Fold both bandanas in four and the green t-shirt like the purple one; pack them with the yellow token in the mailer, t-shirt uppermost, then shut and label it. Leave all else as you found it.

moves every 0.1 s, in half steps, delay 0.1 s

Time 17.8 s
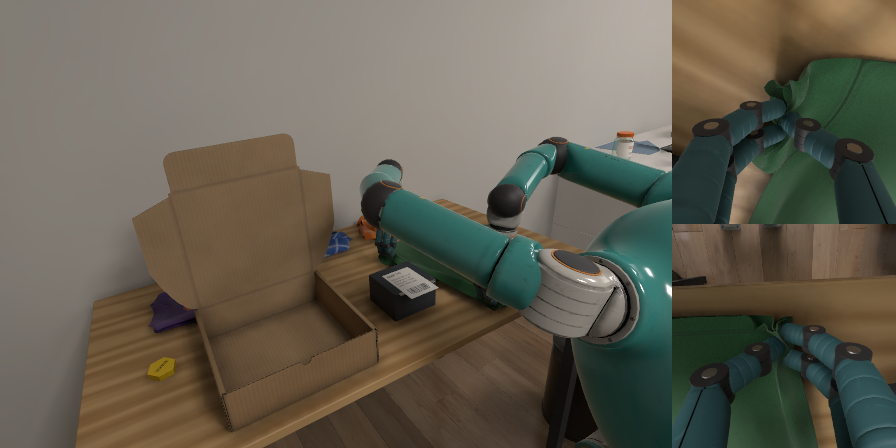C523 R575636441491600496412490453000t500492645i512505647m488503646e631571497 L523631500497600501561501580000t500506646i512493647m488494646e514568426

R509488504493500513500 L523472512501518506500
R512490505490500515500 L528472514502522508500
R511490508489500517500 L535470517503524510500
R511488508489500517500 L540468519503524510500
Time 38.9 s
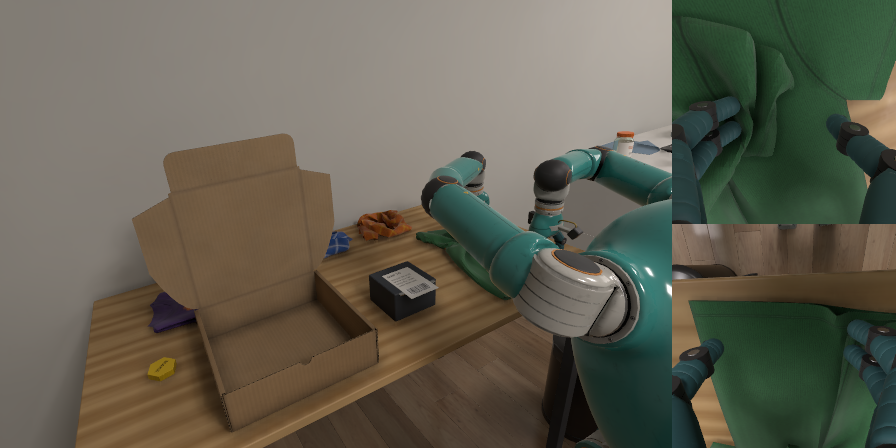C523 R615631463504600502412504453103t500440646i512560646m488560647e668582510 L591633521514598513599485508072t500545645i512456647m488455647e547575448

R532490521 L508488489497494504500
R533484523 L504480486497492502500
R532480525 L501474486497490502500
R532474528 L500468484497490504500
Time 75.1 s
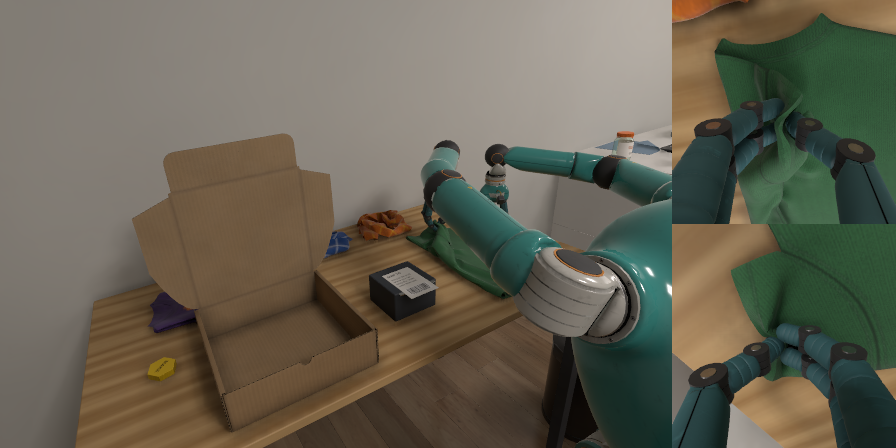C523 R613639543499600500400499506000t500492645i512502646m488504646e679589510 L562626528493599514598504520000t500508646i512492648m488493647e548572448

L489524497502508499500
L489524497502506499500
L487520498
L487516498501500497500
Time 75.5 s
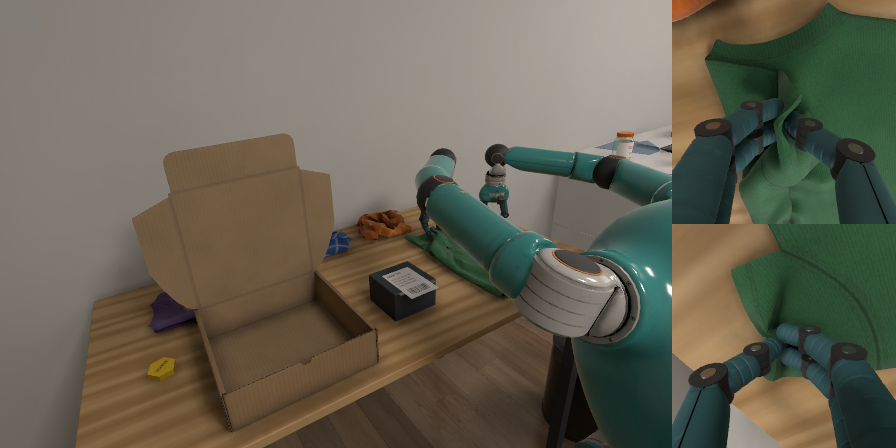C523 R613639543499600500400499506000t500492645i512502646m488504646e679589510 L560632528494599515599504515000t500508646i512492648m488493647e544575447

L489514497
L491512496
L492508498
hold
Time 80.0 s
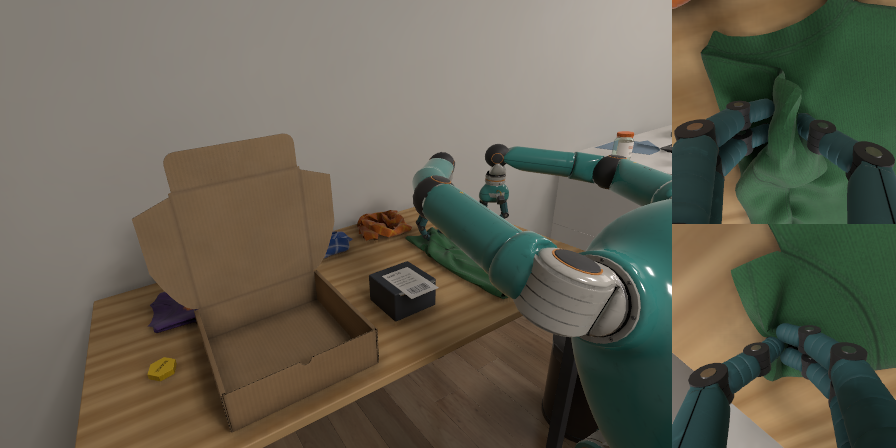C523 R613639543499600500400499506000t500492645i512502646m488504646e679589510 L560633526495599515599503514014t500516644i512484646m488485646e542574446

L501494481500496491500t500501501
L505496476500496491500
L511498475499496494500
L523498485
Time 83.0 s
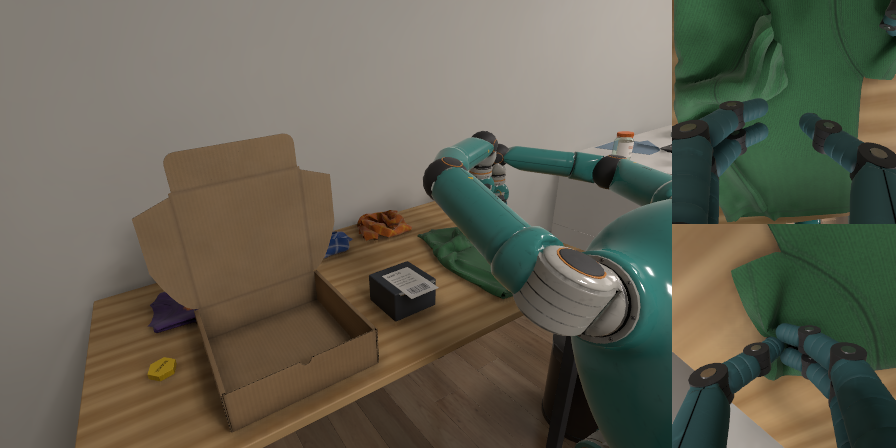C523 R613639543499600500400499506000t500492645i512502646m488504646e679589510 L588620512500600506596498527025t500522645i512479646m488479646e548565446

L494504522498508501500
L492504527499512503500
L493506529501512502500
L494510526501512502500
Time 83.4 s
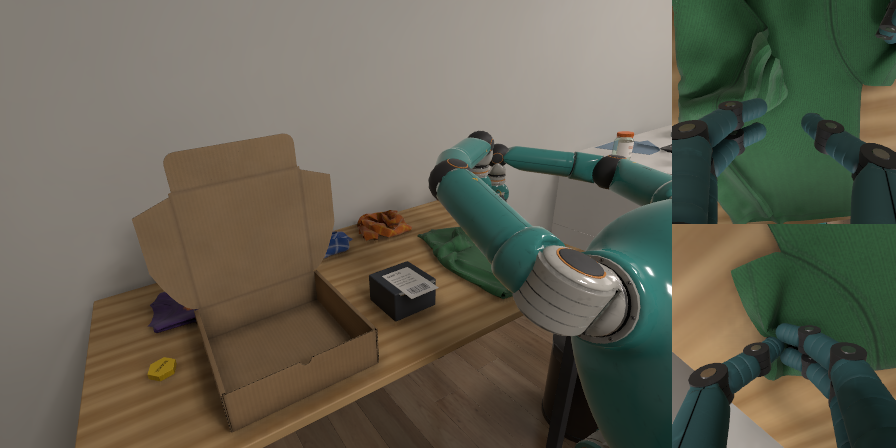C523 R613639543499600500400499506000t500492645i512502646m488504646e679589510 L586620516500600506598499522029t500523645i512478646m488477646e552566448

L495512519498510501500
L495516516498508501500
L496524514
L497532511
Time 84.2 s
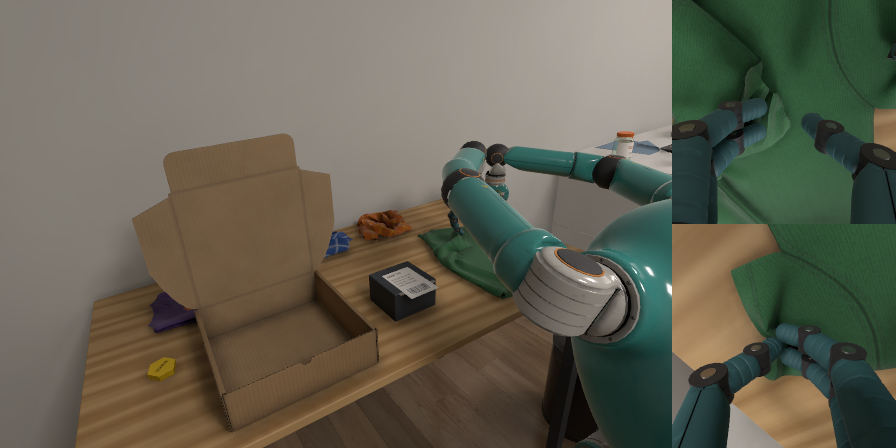C523 R613639543499600500400499506000t500492645i512502646m488504646e679589510 L585629523499600505599500514029t500523645i512478646m488477646e559573450

hold
hold
L503508496502506499500
L505516493503512501500
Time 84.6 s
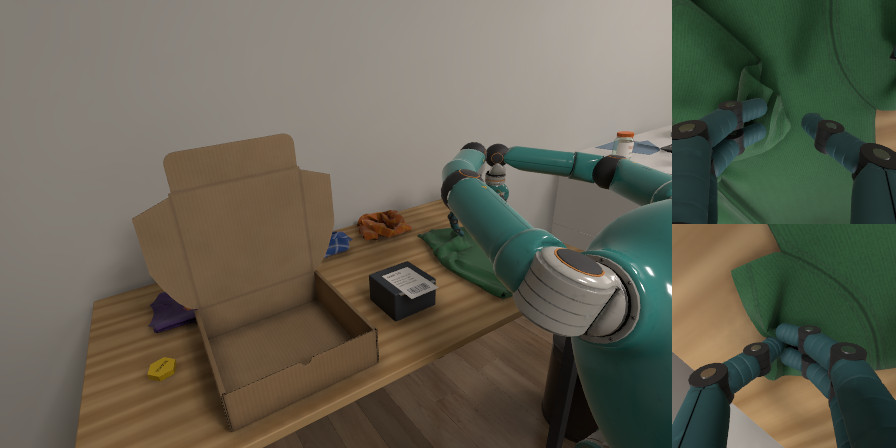C523 R613639543499600500400499506000t500492645i512502646m488504646e679589510 L585629523499600505599500514029t500523645i512478646m488477646e559573450

L505522493501514502500
L506524494500512500500
L504522495500508500500
L501518497
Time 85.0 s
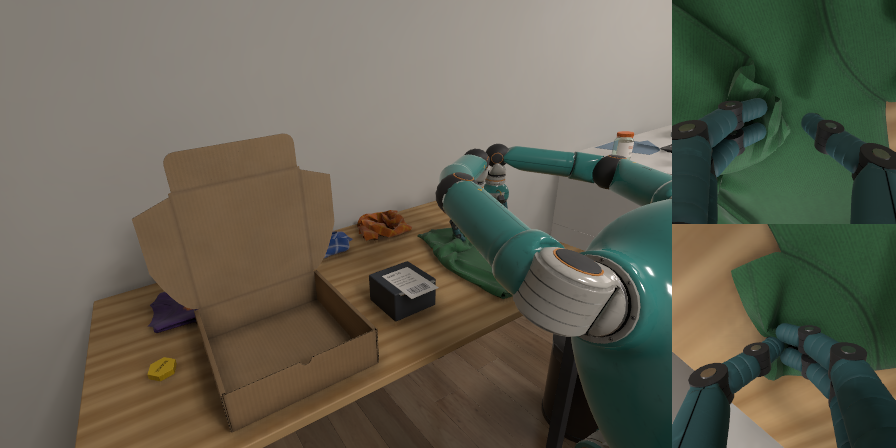C523 R613639543499600500400499506000t500492645i512502646m488504646e679589510 L586634521499600506600500504029t500523645i512478646m488477646e556575450

L500514500
L500512500
hold
hold
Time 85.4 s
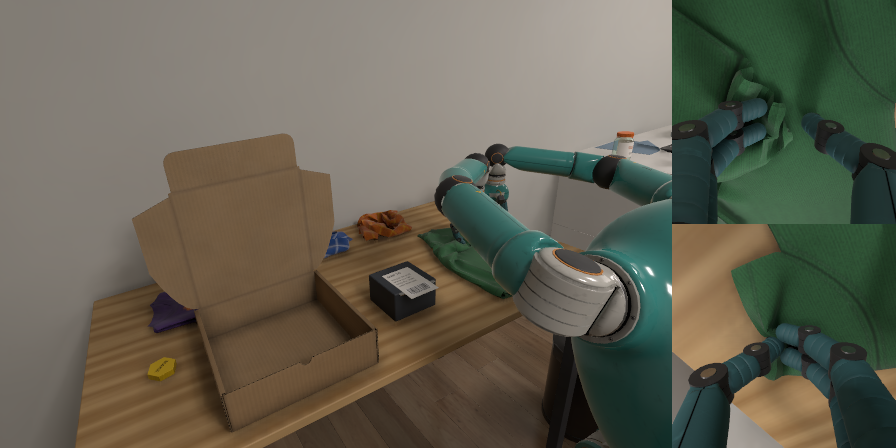C523 R613639543499600500400499506000t500492645i512502646m488504646e679589510 L586637521499600506600501504029t500523645i512478646m488477646e555576450

Li500499501m500500501
hold
Lt500496500i500503500m500503500
L498502501i500505500m500505500
L496504500t500496500i500505500m500505500
L496504500t500496500i500505500m500505500
L496502500t500496500i500505500m500505500
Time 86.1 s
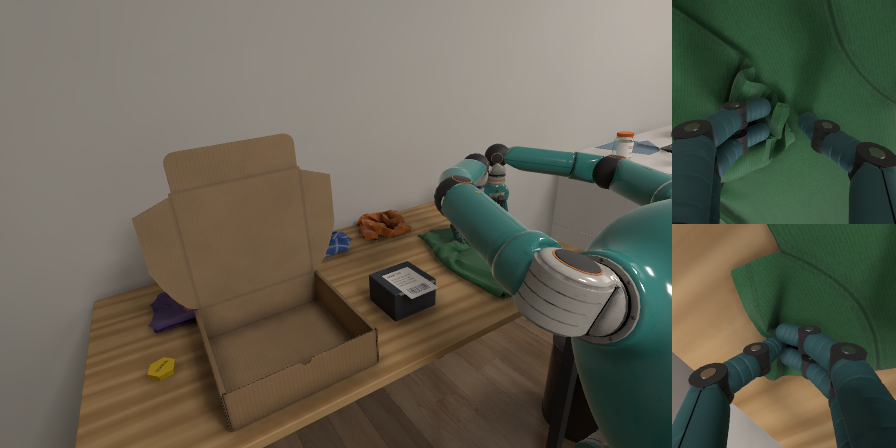C523 R613639543499600500400499506000t500492645i512502646m488504646e679589510 L586637521499600506600501504021t500520645i512482647m488481647e555576450

L496502500t500496500i500505500m500505500
L496502500t500496500i500505500m500505500
L496502500t500496500i500505500m500505500
L496502500t500496500i500505500m500505500
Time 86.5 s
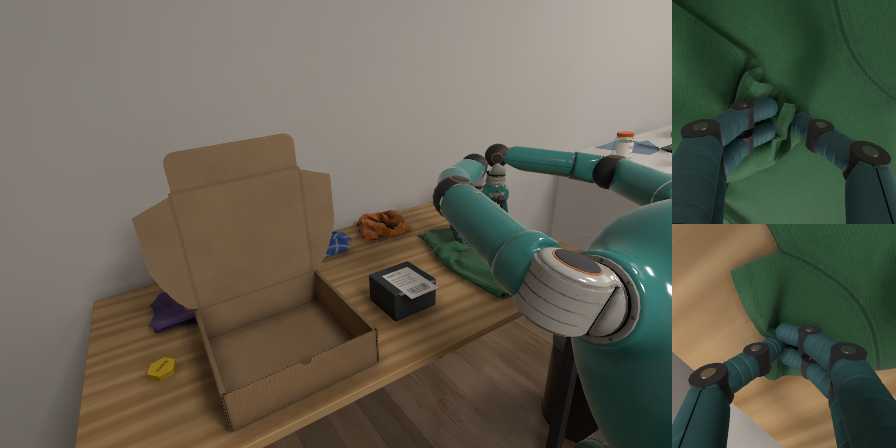C523 R613639543499600500400499506000t500492645i512502646m488504646e679589510 L585637521499600506600501504011t500515645i512487647m488486647e554576450

L496502500t500496500i500505500m500505500
L496502500t500495500i500505500m500505500
Lt500495500i500506500m500505500
Lt500494500i500506500m500505500
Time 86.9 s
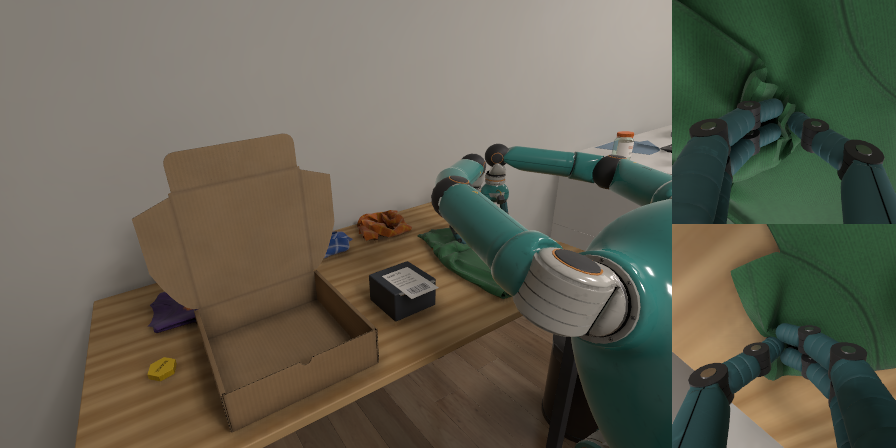C523 R613639543499600500400499506000t500492645i512502646m488504646e679589510 L583637521499600506600501504003t500511646i512491647m488491647e553576450

Lt500494500i500507500m500506500
Lt500495499m500506499
L500504500t500496498i500505498m500503499
Lt500485493i500513494m500511495
Lt500475486i500521488m500519490
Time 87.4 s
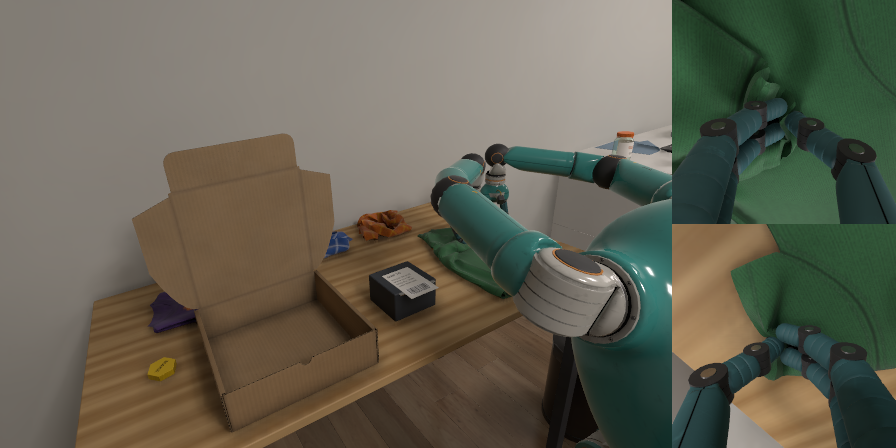C523 R613639543499600500400499506000t500492645i512502646m488504646e679589510 L583637521499600506600501504000t500509647i512495649m488494648e553576450

Lt500469481i500526485m500524487
hold
Lt500470481
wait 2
L501500502
L501498502
L498492501500498500500
L496484500499496498500
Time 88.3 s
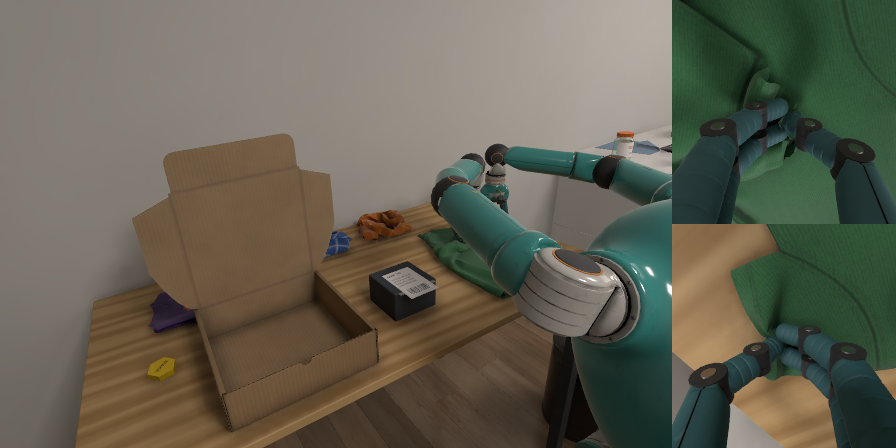C523 R613639543499600500400499506000t500492645i512502646m488504646e679589510 L583636521499600506600501504000t500507646i512495648m488496647e553576450

L491476500499494498500
L488472500500494500500
L483468498500492500500
L479466496497490499500
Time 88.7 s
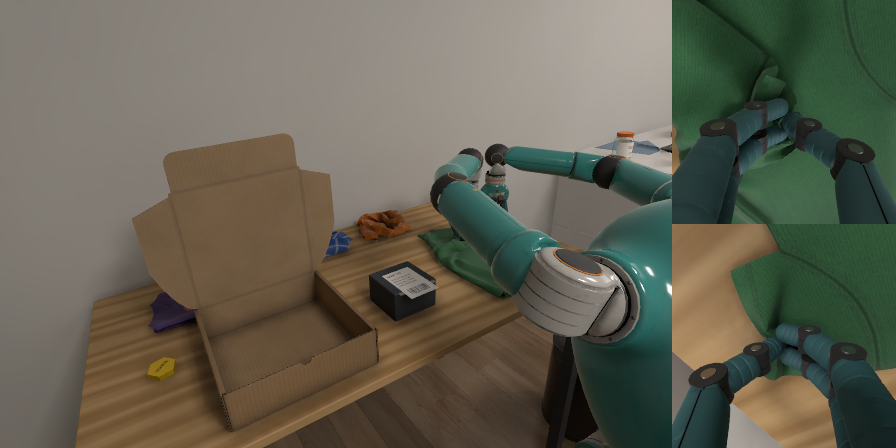C523 R613639543499600500400499506000t500492645i512502646m488504646e679589510 L582632521499600506600500507000t500507646i512495648m488496647e552574449

L472464495497484499500
L466462492499480498500
L456460488501476497500
L450460484501476497500
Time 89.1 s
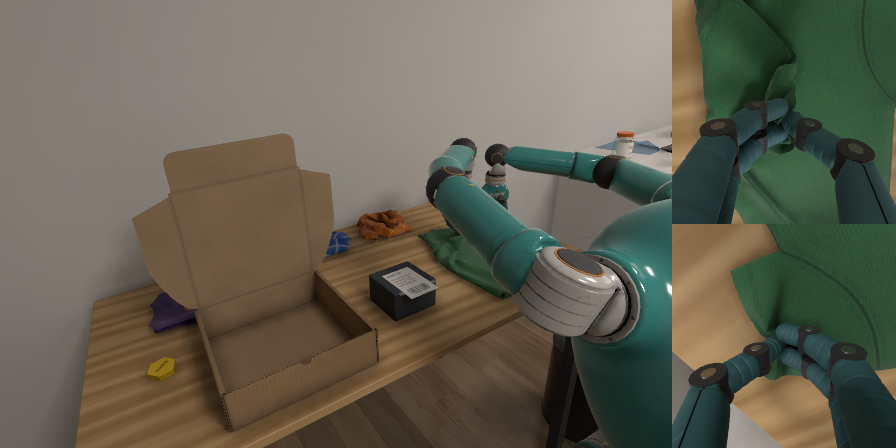C523 R613639543499600500400499506000t500492645i512502646m488504646e679589510 L576624519500600505598499518000t500507646i512495648m488497647e549570447

L446464482499476498500
L444468481498476497500
L444476481498476497500
L444484481498476497500
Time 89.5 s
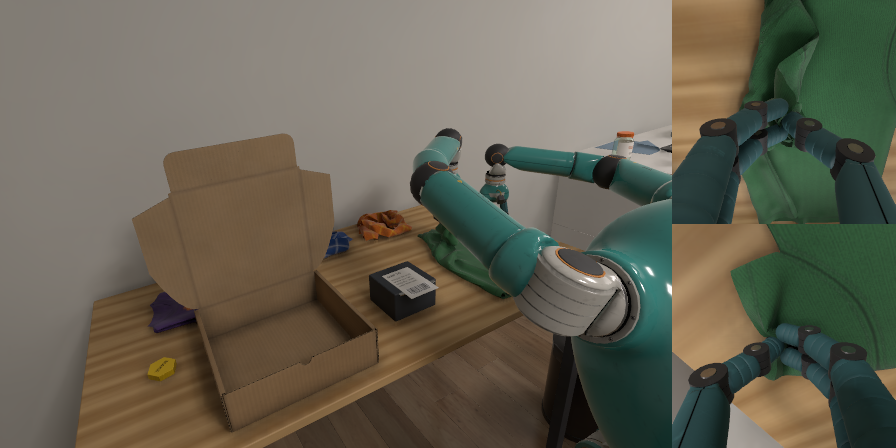C523 R613639543499600500400499506000t500492645i512502646m488504646e679589510 L565616516501600505593497536000t500507646i512495648m488497647e539565443

L445494483498478497500
L446502482499480494500
L445508480499480494500
L444512481499480494500
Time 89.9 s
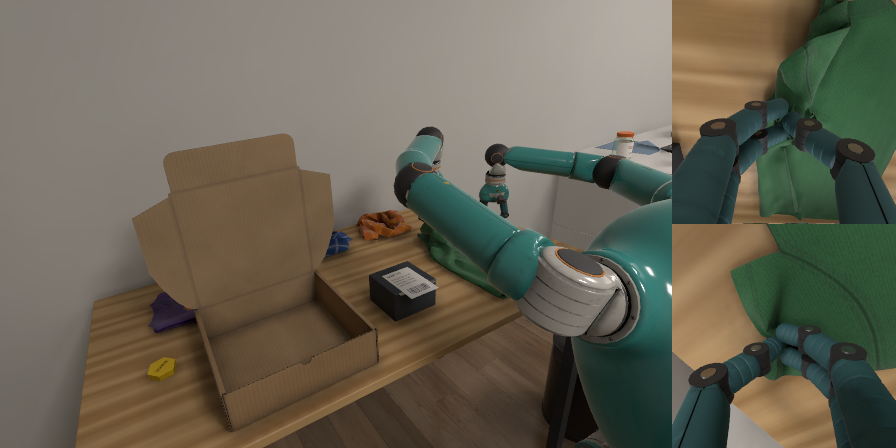C523 R613639543499600500400499506000t500492645i512502646m488504646e679589510 L553614512504600504586495551000t500507646i512495648m488497646e530564438

L444516481501482493500
L446518482500482491500
L448520481500480491500e462504469
L451522482499480494500e467508473
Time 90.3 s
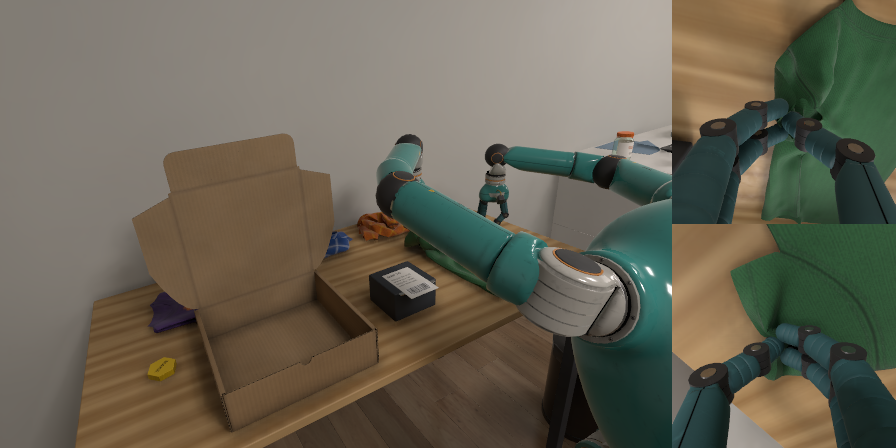C523 R613639543499600500400499506000t500492645i512502646m488504646e679589510 L541617507509599505577490562000t500507646i512496648m488497646e521567432

L455522484501482493500e468514475
L460524486501484493500e471516477
L463526486501486493500e474514478
L467528486501488493500
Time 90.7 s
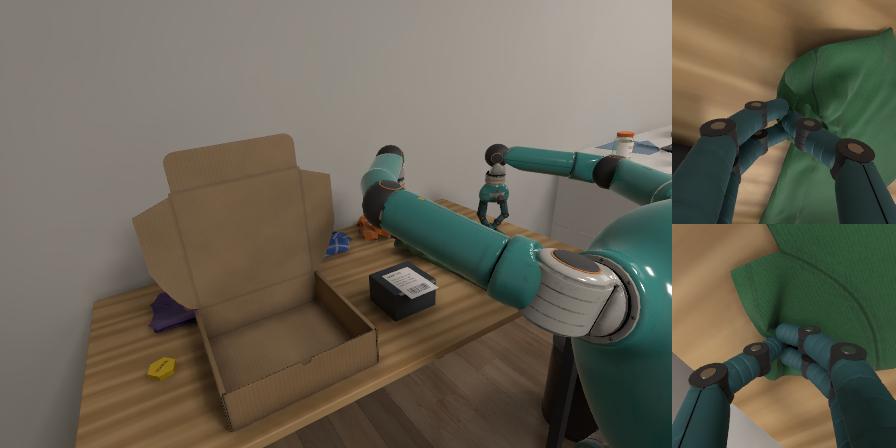C523 R613639543499600500400499506000t500492645i512502646m488504646e679589510 L531622504513599507567486572000t500507646i512496648m488497646e514569426

L471526489501488493500
L475526491500490496500
L483520494501492497500
L486516496501494497500
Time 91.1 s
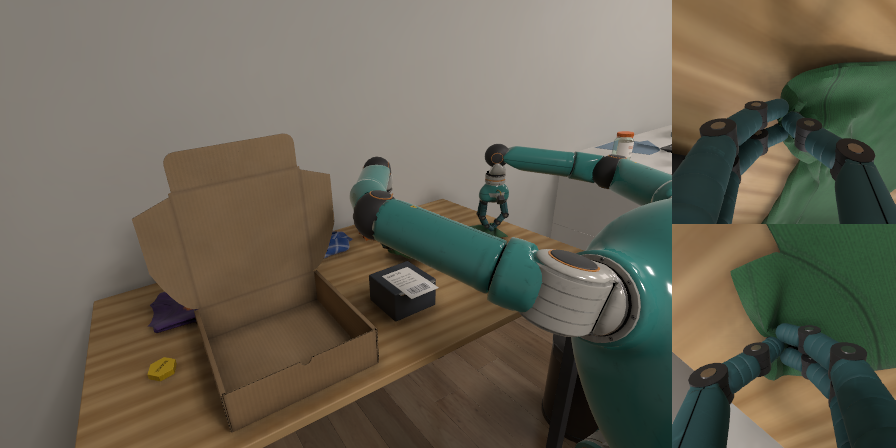C523 R613639543499600500400499506000t500492645i512502646m488504646e679589509 L525628501517598508560483578000t500507646i512496648m488497646e509572422

L491510496501496497500
L495506498
hold
L500502500
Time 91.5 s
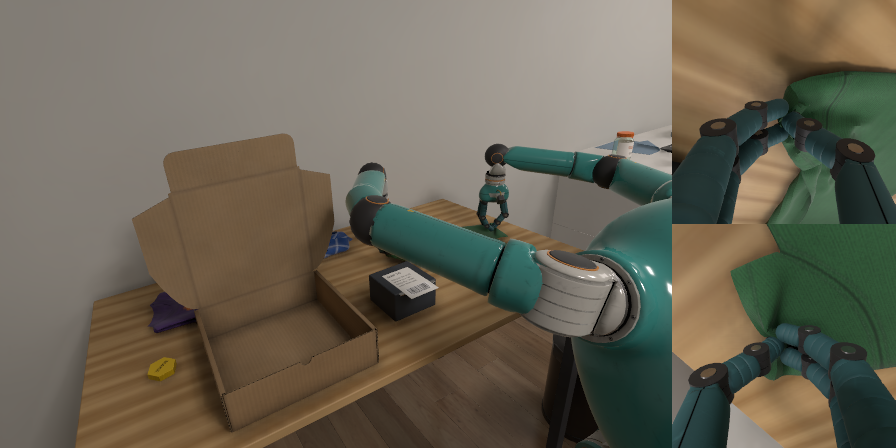C523 R613639543499600500400499506000t500492645i512502646m488504646e679589509 L523630501519598509558481580000t500507646i512496648m488497646e508574421

hold
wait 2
L499500503
L497500504
L497500506
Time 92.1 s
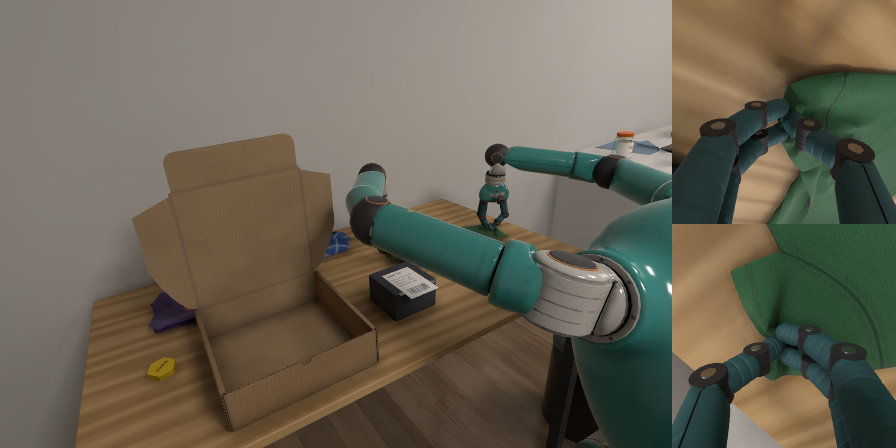C523 R613639543499600500400499506000t500492645i512502646m488504646e679589509 L523631501518598509558481580000t500507646i512496648m488497646e508574421

L494500510501500502500
L494500515502500503500
L494498517502500503500
L490498519502500503500
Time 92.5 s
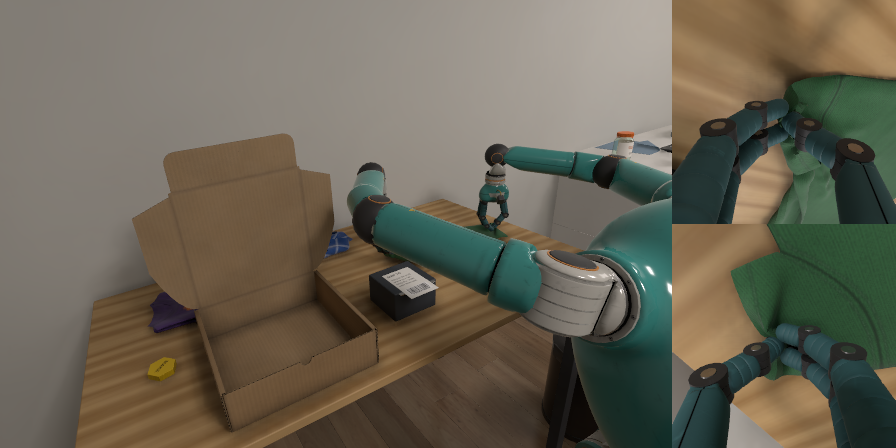C523 R613639543499600500400499506000t500492645i512502646m488504646e679589509 L522631503517598510558482579000t500507646i512496648m488497646e509574423

L490500519502502503500
L494500517503502505500
L497498515503502505500
L501494511504506507500
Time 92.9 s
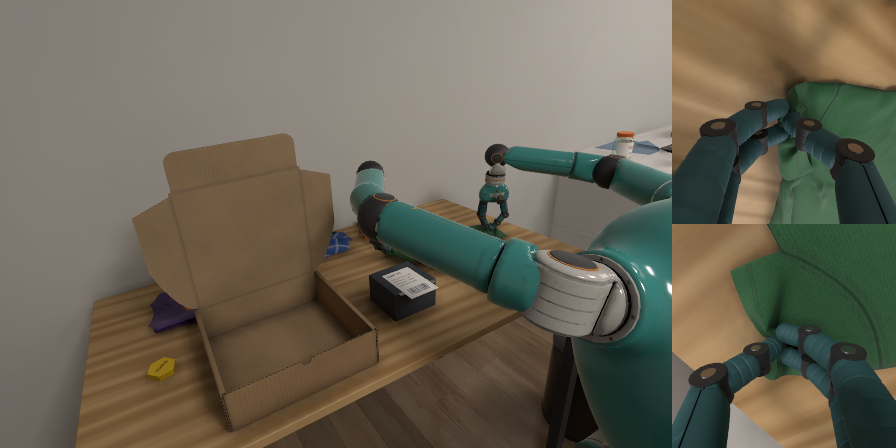C523 R613639543499600500400499506000t500492645i512502646m488504646e679589510 L520630507514598512559482578000t500507646i512496648m488497646e512574426

L507488508502508508500
L514480508500512509500
L522474511500514509500
L530468513500514509500
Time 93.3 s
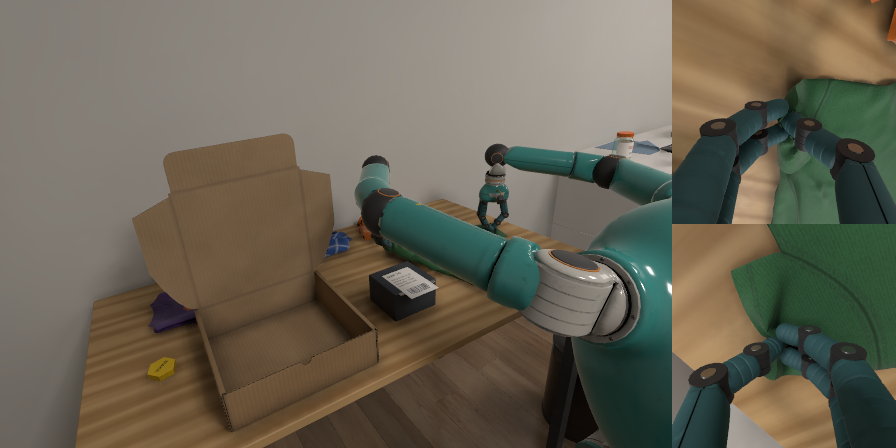C523 R613639543499600500400499506000t500492645i512502646m488504646e679589510 L522627509509599512566485574000t500507646i512496648m488497646e514573427

L531468515500514509500
L532472516501514511500
L534480516500514512500
L538482515499516510500
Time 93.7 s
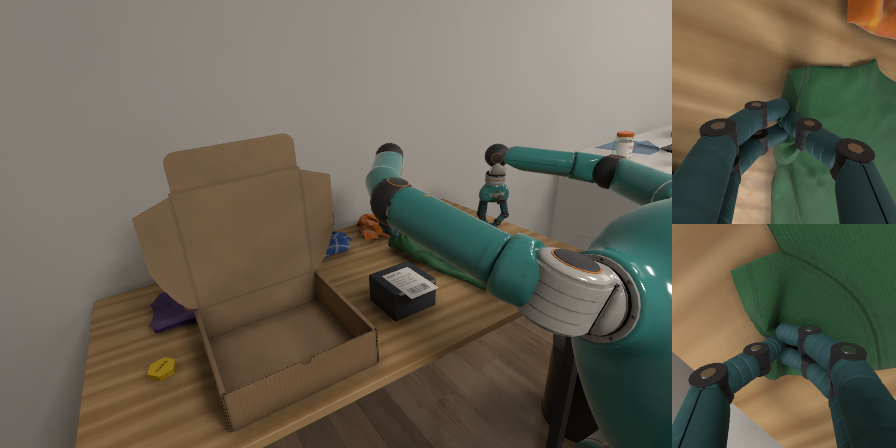C523 R613639543499600500400499506000t500492645i512502646m488504646e679589509 L528621512503599512574490566000t500507646i512496648m488497646e519569431

L539484517500518509500
L540486519500518509500
L543488520500518509500
L544492521500516509500
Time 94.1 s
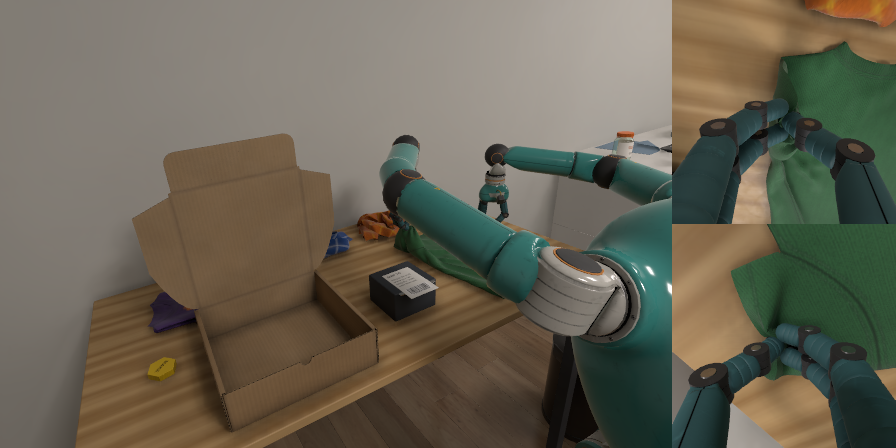C523 R613639543500600500400500506000t500492645i512502646m488504646e679589509 L537618516498599511583495556000t500507646i512496648m488497646e525566436

L541494521500516509500
L542498518500518509500
L542504518500520509500
L540510519500520509500
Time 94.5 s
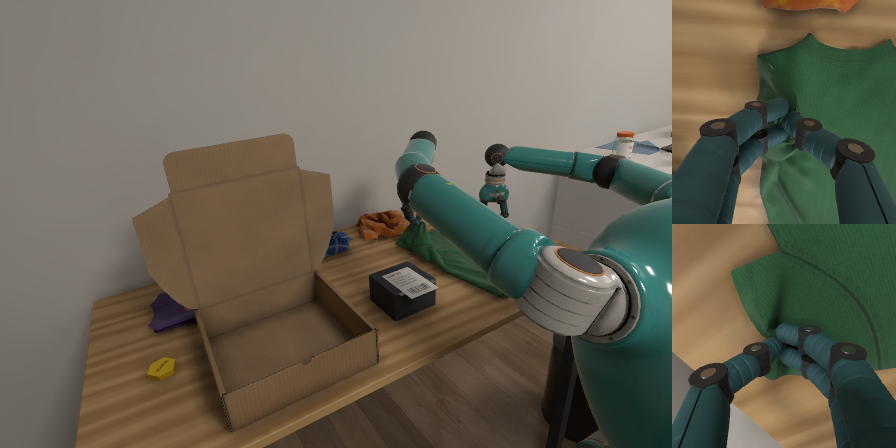C523 R613639543499600500400499506000t500492645i512502646m488504646e679589509 L546617520493599512589501545000t500507646i512495648m488497646e533565440

L540514519500520509500
L542518518501520506500
L539522517501520506500
L534524516500520509500
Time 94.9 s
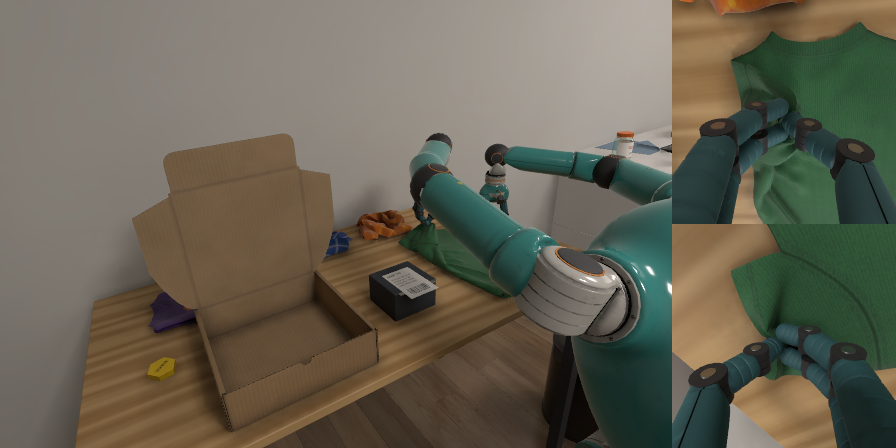C523 R613639543499600500400499506000t500492645i512502646m488504646e679589509 L555620524489598514595506531000t500507646i512495648m488497646e541567444

L533524514500520509500
L530526513501518506500
L525528511500516504500
L520528507502514503500
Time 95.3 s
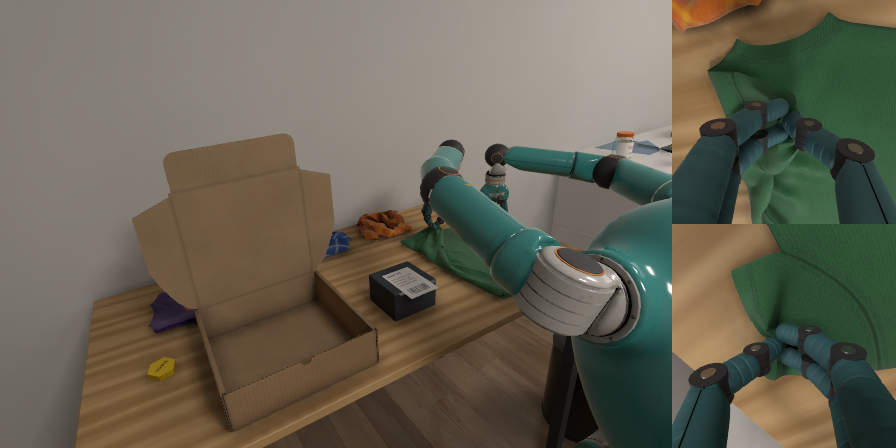C523 R613639543499600500400499506000t500492645i512502646m488504646e679589509 L561625527486598516598512517000t500507646i512495648m488497646e546570447

L517528506502512503500
L513526507502510503500
L512524505501508502500
L508520502501506502500
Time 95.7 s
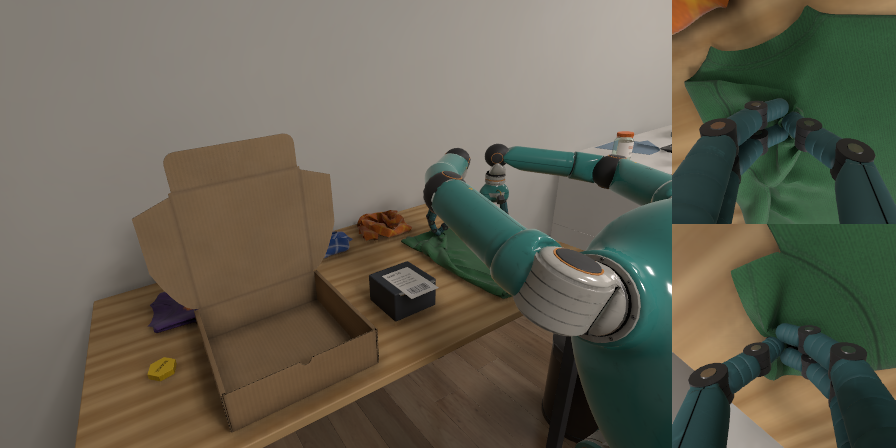C523 R613639543499600500400499506000t500492645i512502646m488504646e679589509 L565631529484597518599514509000t500507646i512495648m488497646e549573448

L505516502501506502500
L505510502
L503506501500502500500
hold
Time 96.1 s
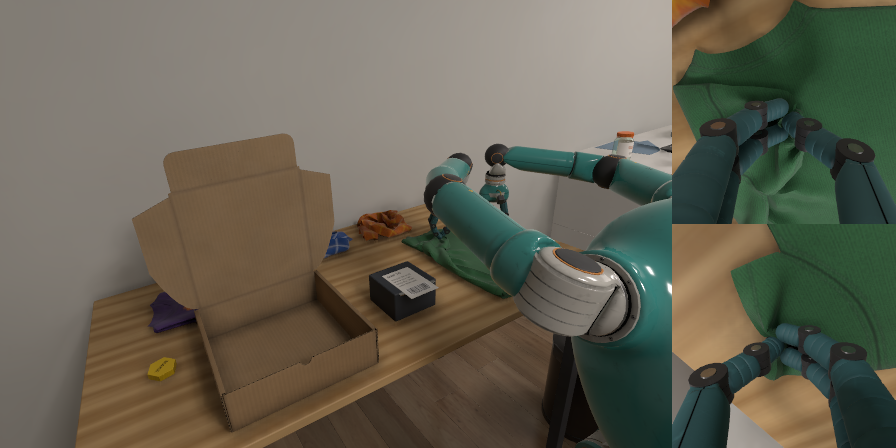C523 R613639543499600500400499506000t500492645i512502646m488504646e679589509 L566634529484597519599515506000t500507646i512495648m488497646e549574448

hold
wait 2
L503498501
L506494499
L511490496497498499500
